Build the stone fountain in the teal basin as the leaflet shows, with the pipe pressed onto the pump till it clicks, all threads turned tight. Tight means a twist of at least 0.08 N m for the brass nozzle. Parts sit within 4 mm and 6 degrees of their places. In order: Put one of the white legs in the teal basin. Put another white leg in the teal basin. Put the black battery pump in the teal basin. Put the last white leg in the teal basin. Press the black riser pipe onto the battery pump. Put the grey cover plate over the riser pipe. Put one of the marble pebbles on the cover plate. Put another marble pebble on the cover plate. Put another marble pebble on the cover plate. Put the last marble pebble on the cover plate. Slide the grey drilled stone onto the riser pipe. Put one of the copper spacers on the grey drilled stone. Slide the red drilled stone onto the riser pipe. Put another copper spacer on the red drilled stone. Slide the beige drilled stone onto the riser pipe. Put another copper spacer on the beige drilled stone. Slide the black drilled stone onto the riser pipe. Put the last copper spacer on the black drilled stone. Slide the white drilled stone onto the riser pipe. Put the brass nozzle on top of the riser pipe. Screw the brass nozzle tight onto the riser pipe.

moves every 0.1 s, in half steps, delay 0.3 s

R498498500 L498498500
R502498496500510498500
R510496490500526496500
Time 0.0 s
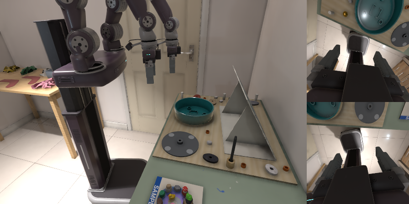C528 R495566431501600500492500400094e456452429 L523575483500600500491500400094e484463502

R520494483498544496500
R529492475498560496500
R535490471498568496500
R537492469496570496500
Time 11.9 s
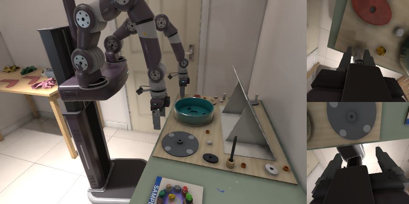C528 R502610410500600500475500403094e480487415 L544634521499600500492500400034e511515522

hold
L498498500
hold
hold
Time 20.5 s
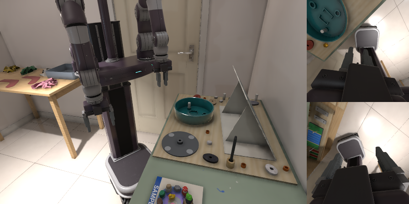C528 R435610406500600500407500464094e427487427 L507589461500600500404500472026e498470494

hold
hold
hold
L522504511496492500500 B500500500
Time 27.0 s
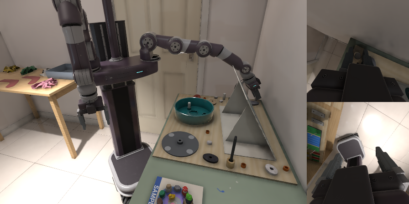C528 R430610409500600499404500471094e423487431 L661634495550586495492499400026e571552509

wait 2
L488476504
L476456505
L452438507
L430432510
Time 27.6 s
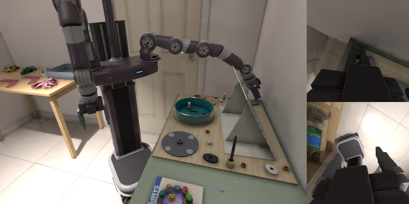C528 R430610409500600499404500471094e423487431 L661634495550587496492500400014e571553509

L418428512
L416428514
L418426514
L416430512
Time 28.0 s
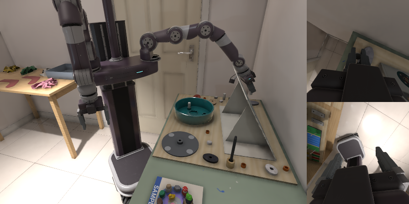C528 R430610409500600500404500471094e423487431 L650621497551586495492499400014e571527509

L412432510
L408438508
L400452498
L398474487
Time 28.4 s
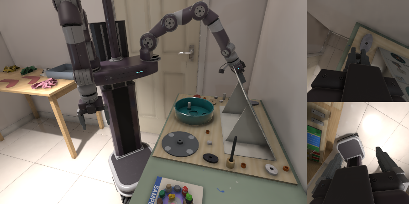C528 R430610409500600500404500471094e423487431 L633606500550586495492499400014e562503511

L401500476
L401518466
L403526462500500500500
Re500500498 L405530462e420530494
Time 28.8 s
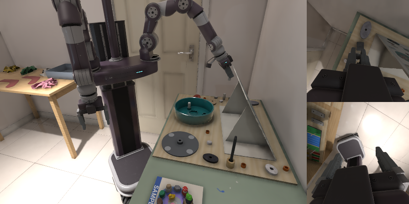C528 R430610409500600500404500471094e423487431 L612597499550586495492499400014e542494512

L407532458e448512489
L411532452e467502477
L425534440e483506468
L438536426e495514454
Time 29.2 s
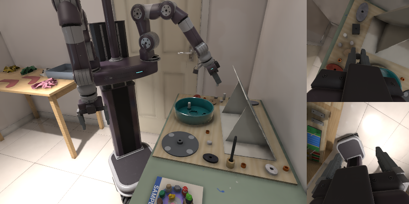C528 R430610409500600500404500471094e423487431 L591603491551586496492500400014e522500511

L448538415e505518440
Re500500500 L458540411e516520428
L464544413e514530426
L470546421498502498500e506540434
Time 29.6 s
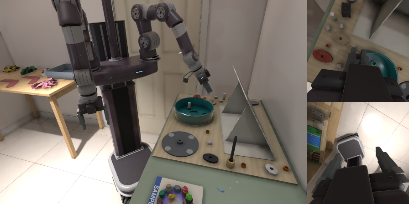C528 R430610409500600499404500471094e423487430 L575611477550587497493501400014e517502504

L479546447
L489540474
L494524490
hold
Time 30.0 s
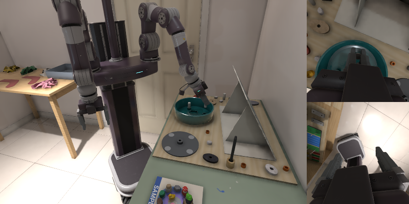C528 R430610409500600499404500471094e423487431 L568621460550586497492501400014e520508488

hold
hold
hold
hold
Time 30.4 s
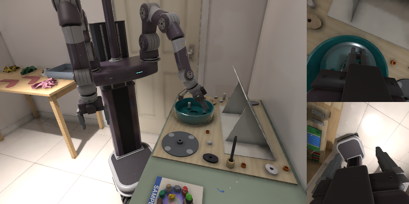C528 R430610409500600499404500471094e423487431 L567626458550586496492500400014e520514485

L502498502
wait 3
L498504502
L496508502
L496508502
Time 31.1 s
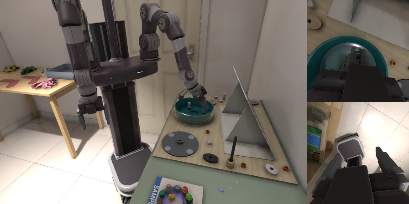C528 R430610409500600500404500471094e423487431 L568626458551586496492500400014e520514485

L496508502
L498508502
L500506500e506504492
L500506500e508502490
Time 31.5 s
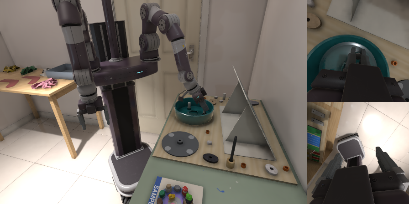C528 R430610409500600500404500471094e423487431 L567628458551586496492500400014e520515485

L498510502e506506492
L498510502e504510496
L500508502498500500500
L500506502
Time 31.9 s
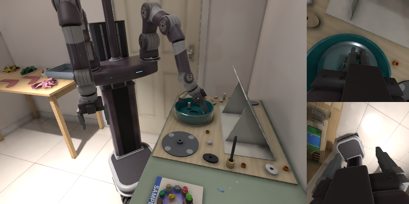C528 R430610409500600500404500471094e423487430 L567630458550586496492500400014e521516483

hold
hold
hold
L498498502500500500512
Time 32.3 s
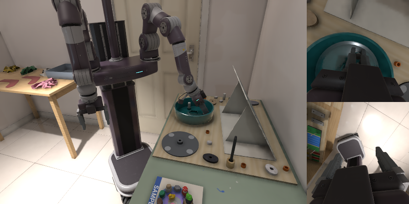C528 R430610409500600499404500471094e423487431 L567632458550586496492500400014e521518483

hold
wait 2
L500486500
L500464502
L500440502500504500538
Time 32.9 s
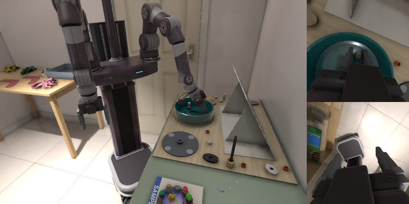C528 R430610409500600500404500471094e423487431 L567632458550586496492500400026e521518483

L500422504500510502500
L514426516502524508500
L539450541506546516500
L558476561508560520500
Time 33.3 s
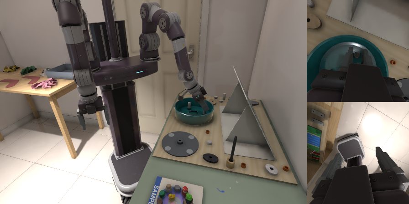C528 R430610409500600500404500471094e423487431 L567624458550586495490500400032e520512485

L564498572510564520500
L566508578512566518500
L566512578510566512500e585506548
Re500500500 L566512576506564504500e561526556
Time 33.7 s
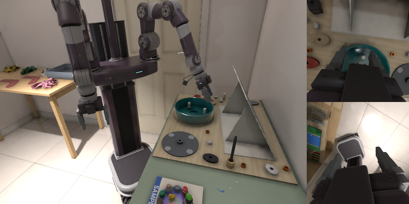C528 R429610409500600500404500471094e423487431 L574613465538591483461499408064e526500496

L566508576502566498500
L570508568498562496500
L579514558496558496500
L585520542496550498500
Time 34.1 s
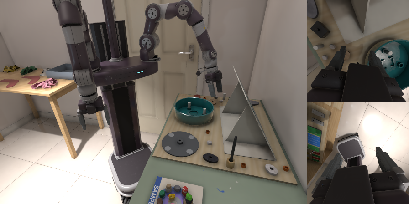C528 R430610409500600500404500471094e423487431 L589616481517595474421498439064e544502507

L591526522498538498500
L582524506500524498500
L560518495500514498500
L536510493500506496500
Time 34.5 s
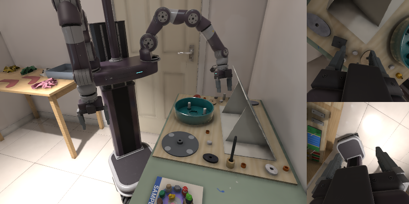C528 R430610409500600499404500471094e423487431 L607619493505594466402498480064e557514517

L514502494
hold
hold
hold
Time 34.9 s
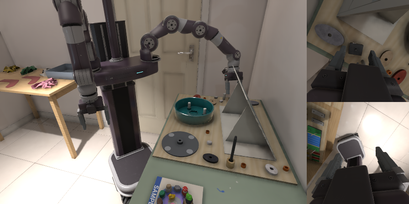C528 R430610409500600499404500471094e423487431 L621624494500594465400498494064e565527518

hold
hold
L496496498
hold
hold
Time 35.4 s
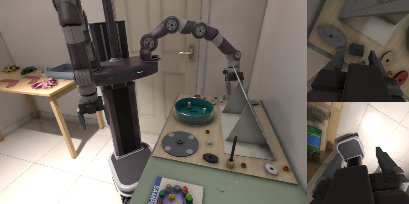C528 R430610409500600499404500471094e423487431 L621624493501594465400499494064e565528517

hold
L498516500
L498534500
L498540502
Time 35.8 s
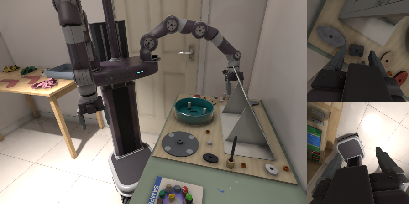C528 R430610409500600499404500471094e423487431 L621624493501594465400499494064e565527517

L500538502
L498530500
L496518500
L496508500
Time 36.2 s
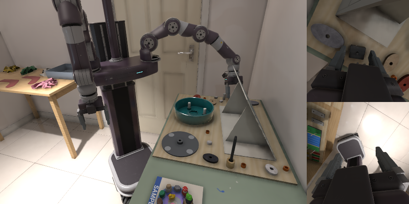C528 R430610409500600499404500471094e423487431 L621631493501594465400499494064e566533517

hold
hold
L498498502500500500460
L498498502500500500460
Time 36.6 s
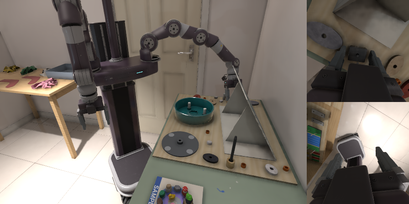C528 R430610409500600499404500471094e423487431 L621635493501594465400499494064e567537517

L498498500500500500460
L498498500500500500490
L498496500500500500490
L498496502500500500490
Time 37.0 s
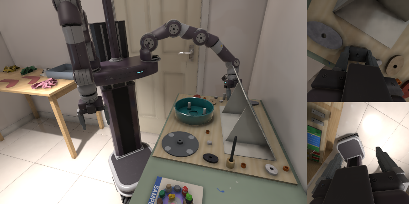C528 R430610409500600499404500471094e423487431 L621635493501594465400499494045e567537517

hold
hold
L498498500
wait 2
L498474500
L494450498500496498500
L468442487500484500500
L439446472500472500500e456418483
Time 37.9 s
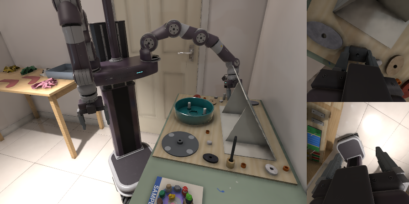C528 R430610409500600499404500471094e423487431 L621635493501594465400498494045e567537517

L419454464500466500500
L411460460500462502500
L409466460500460502500
L407470460498460502500
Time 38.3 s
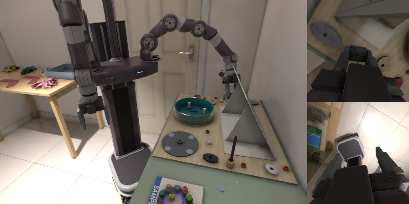C528 R430610409500600499404500471094e423487430 L615625490506594466402500482045e561523515

L407472460498462502500
L407470460500462502500
L409470460500462502500
L409472460498462502500
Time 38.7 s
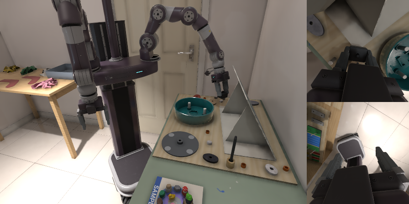C528 R430610409500600500404500471094e423487430 L596618481516594469411500454045e547507509

L407476462498462502500
L407484462500460502500
L409504462500458502500
L413524464498458502500
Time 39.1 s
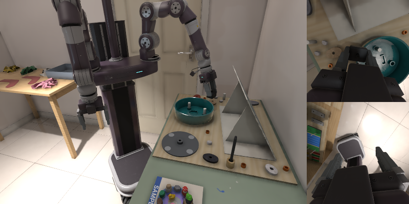C528 R430610409500600500404500471094e423487430 L576612473524594475429500430045e532497503

Re500500498 L433552472498464502500e467544465
Re500500496 L456572483498474500500e487562466
L478570491498484500500
L492552498498492500500
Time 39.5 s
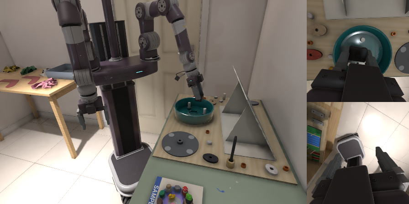C528 R430610409500600500404500471094e423487430 L557613465530594485455500411045e518495496

L498526502498496500500
hold
hold
L498498500
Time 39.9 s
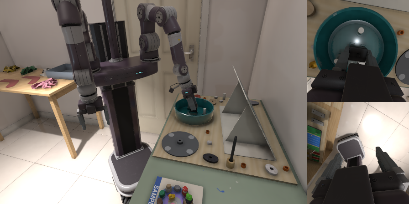C528 R430610409500600500404500471094e423487430 L551627462532594489468500405045e517508490

L498500500
L500504500
L500508502
L500508502e508506492
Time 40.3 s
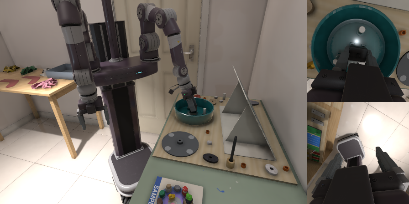C528 R430610409500600500404500471094e424487430 L551628463532594489468500405045e517509490

L500508502
L500508502
L498508502
L498512502
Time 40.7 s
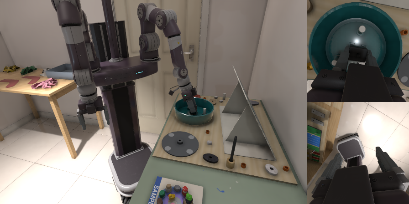C528 R430610409500600500404500471094e424487429 L551629463532594489468500405045e517510489

L498516502e506514490
L498518502
hold
hold
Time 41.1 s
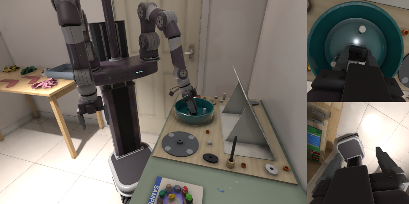C528 R429610409500600499404500471094e424487429 L551631463532594488468499405045e517512489

hold
L498506502
L498496502
L498486502
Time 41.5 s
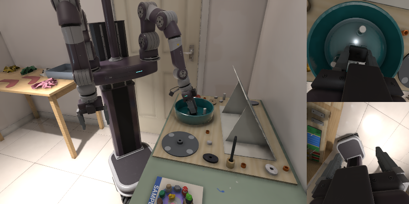C528 R429610409500600499404500471094e424487429 L551631463532594488468498405045e518512489

L498478502
L498484502
hold
hold
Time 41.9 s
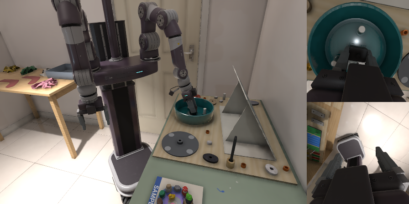C528 R430610409500600500404500471094e424487429 L551629462532594489468500405045e518510488

hold
hold
hold
L500498504
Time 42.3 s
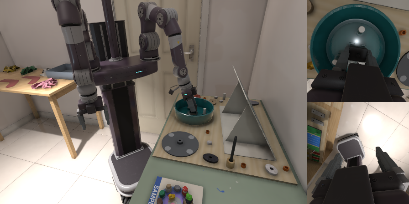C528 R430610409500600500404500471094e424487429 L551628462532594489468500405045e518508488

hold
hold
L500498502
hold
hold
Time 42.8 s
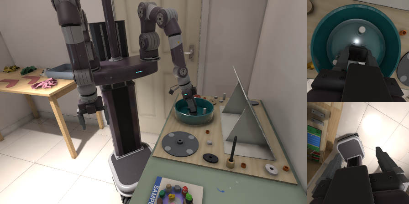C528 R430610409500600500404500471094e424487429 L551628463532594489468500405045e518509489

L498502504
L500508504
L500508502
L498508502
L498508502
L500508502
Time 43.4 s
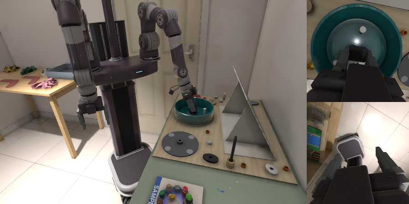C528 R430610409500600500404500471094e424487429 L551629463532594489468500405045e518509489

L498510502
L498514502
L500498502
L500498502
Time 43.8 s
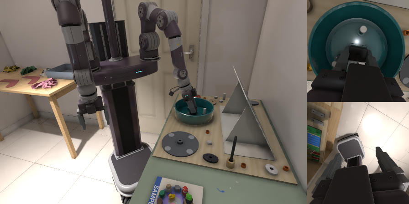C528 R429610409500600499404500471094e424487429 L551631463533594489468500405045e518511489

hold
hold
hold
hold
